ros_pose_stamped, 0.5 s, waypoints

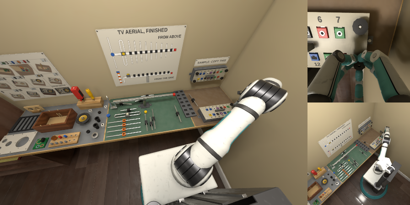R 339 -606 65, 1 1 -100, -84 -55 -1, 22, tips 0 -15 144, 12 -9 144, 17 6 145, -13 20 142, -13 -11 145. Base. Camera 18 166 758, 63 -14 -77, -23 -97 0
pose: {position: {x: 0.3394, y: -0.6062, z: 0.0651}, orientation: {x: -0.880, y: 0.474, z: -0.001, w: 0.004}}
gripper: {position: 0.0217}
thumb: {thumb_x: 0.0000, thumb_y: -0.0146, thumb_z: 0.1444}
index: {index_x: 0.0121, index_y: -0.0087, index_z: 0.1439}
middle: {middle_x: 0.0166, middle_y: 0.0063, middle_z: 0.1445}
ring: {ring_x: -0.0134, ring_y: 0.0202, ring_z: 0.1417}
little: {little_x: -0.0125, little_y: -0.0114, little_z: 0.1451}
base: {forward: 0.0000, left: 0.0000, turn_left: 0.000}

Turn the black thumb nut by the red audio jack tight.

pose: {position: {x: 0.3351, y: -0.6072, z: 0.0641}, orientation: {x: -0.879, y: 0.477, z: 0.001, w: 0.003}}
gripper: {position: 0.0435}
thumb: {thumb_x: 0.0000, thumb_y: -0.0278, thumb_z: 0.1447}
index: {index_x: 0.0268, index_y: -0.0075, index_z: 0.1444}
middle: {middle_x: 0.0211, middle_y: 0.0214, middle_z: 0.1450}
ring: {ring_x: -0.0219, ring_y: 0.0293, ring_z: 0.1442}
little: {little_x: -0.0272, little_y: -0.0123, little_z: 0.1451}
base: {forward: 0.0001, left: 0.0000, turn_left: 0.000}
